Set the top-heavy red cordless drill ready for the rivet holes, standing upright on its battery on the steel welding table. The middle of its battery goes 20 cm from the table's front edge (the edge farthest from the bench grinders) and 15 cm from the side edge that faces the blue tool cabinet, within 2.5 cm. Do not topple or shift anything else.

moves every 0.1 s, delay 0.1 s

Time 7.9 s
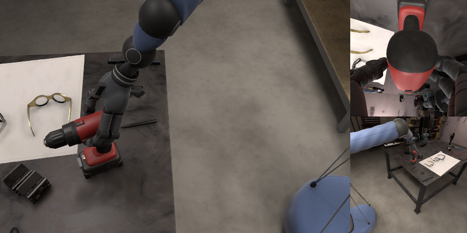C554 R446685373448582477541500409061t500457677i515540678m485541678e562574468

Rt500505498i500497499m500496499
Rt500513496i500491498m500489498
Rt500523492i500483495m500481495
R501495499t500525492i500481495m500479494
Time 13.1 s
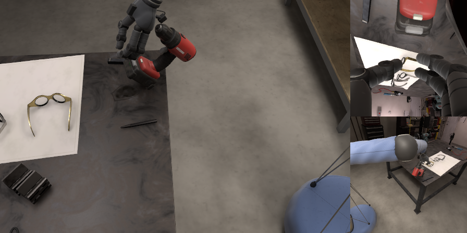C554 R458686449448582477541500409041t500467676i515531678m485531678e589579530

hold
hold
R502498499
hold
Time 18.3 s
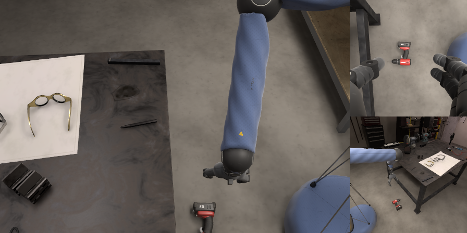C554 R549795387502595530600499497089t500444677i515555678m485555678e560642440

R502527490e510535496
R501519494
R500509496
hold
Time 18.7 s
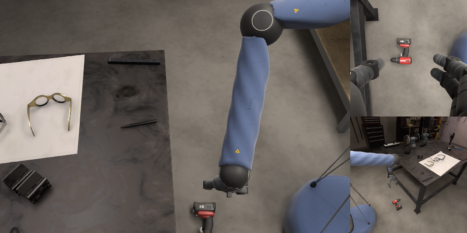C554 R549806384501596530600500497089t500444677i515555678m485555678e563652438

hold
hold
hold
hold
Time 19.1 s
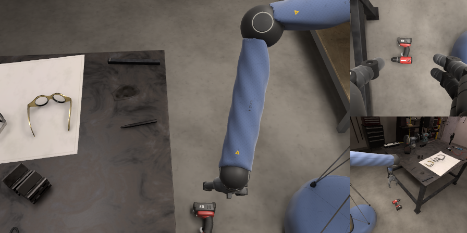C554 R549806383501596529600500497089t500444677i515555678m485555678e563652438

R500499500
R499500500
R500500500
hold
hold
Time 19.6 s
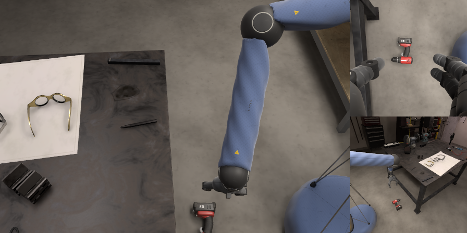C554 R549807384501596529600500497089t500444677i515555678m485555678e563652438

hold
R501500500
R501503500e501506499
R501506499e501510499
R500509499e500513499
R500512500e500515499
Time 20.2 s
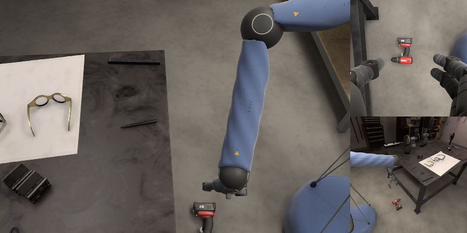C554 R549809384501596529600500497089t500444677i515555678m485555678e563655438

R501515500e501518499
R501518499e501521499
R501522499e501524498
R501524500e501526498
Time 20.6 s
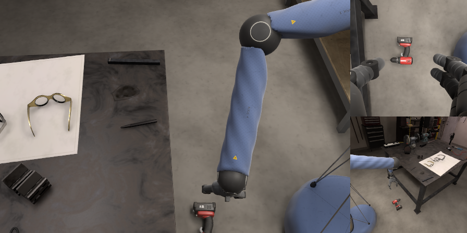C554 R549817384501596529600500497089t500444677i515555678m485555678e563664438

R500523500500500500500e501525499
R500523499e501525499
R500522499e501525499
R501521500e501524499
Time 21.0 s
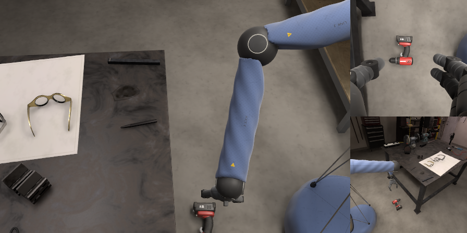C554 R549829384501596529600500497089t500444677i515555678m485555678e564674438

R501517500e500521500
R500519499e501522499
R500520499e501523499
R501519500e500522499
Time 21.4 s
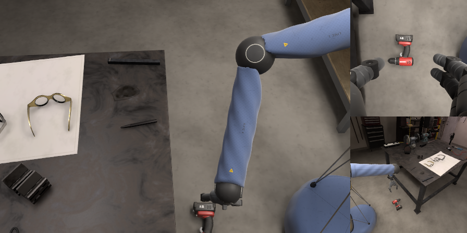C554 R549838384501596529600500497089t500444677i515555678m485555678e564683438

R501518500e500522500
R500520500e501523499
R500520500e501523498
R501519499e501522499
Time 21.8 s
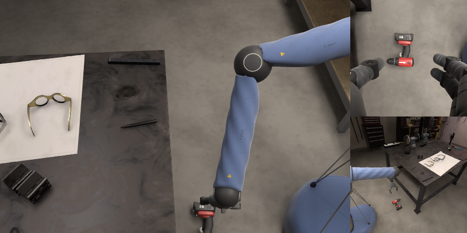C554 R549846384501596529600500497089t500444677i515555678m485555678e564692438

R501518499e501522499
R501516500e500519499
R500517500e500520499
R500518499e500522499
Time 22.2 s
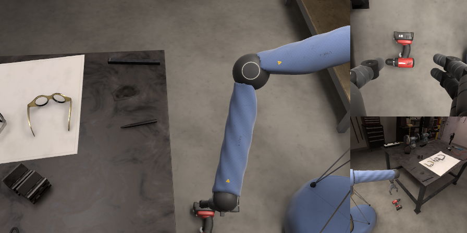C554 R549854384501596529600500497089t500444677i515555678m485555678e563700438

R501520500e501524499
R501520500e501522499
R500519500e501522499
R500518499e500521499
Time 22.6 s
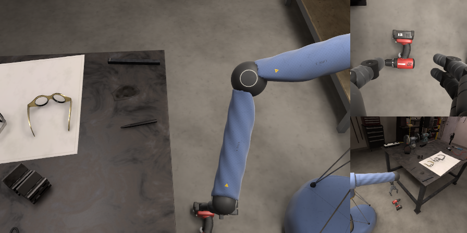C554 R549864384501596529600500497089t500444677i515555678m485555678e564709438

R501520500e500523499
R501521500e501524499
R500518500e501522499
R500516499e500520499
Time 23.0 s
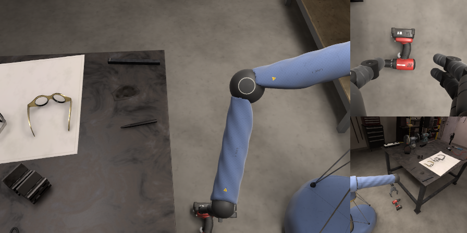C554 R549873384501596529600500497089t500444677i515555678m485555678e564718438

R500518499e500521499
R501520500e501523499
R501518500e501521499
R501518500e501521499
